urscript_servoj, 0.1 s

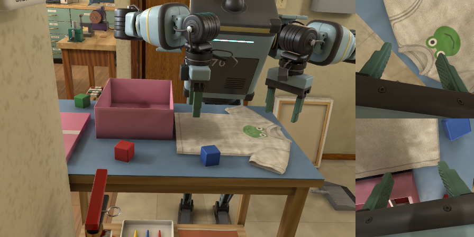R joints 131 24 -91 74 98 -96 -46, 601 -149 120, -1 0 -100, 100 10 -1, 72. L joints 125 23 -84 82 93 -98 15, 566 104 101, 0 0 -100, -71 -70 0, 72. Torso joints 364. Base. Camera 1342 -193 434, -90 0 -43, -3 100 5
servoj([2.2800, 0.4242, -1.5893, 1.2861, 1.7183, -1.6786, -0.8000]) # right
rq_move(88) # right
servoj([2.1777, 0.3938, -1.4694, 1.4340, 1.6311, -1.7141, 0.2531]) # left
rq_move(88) # left
set_torso([0.364])
set_base([0.000, 0.000, 0.0000])

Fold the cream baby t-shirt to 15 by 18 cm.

servoj([2.2529, 0.4307, -1.5937, 1.2987, 1.6974, -1.6543, -0.7880]) # right
rq_move(102) # right
servoj([2.1554, 0.3920, -1.4700, 1.4240, 1.6102, -1.7031, 0.0940]) # left
rq_move(102) # left
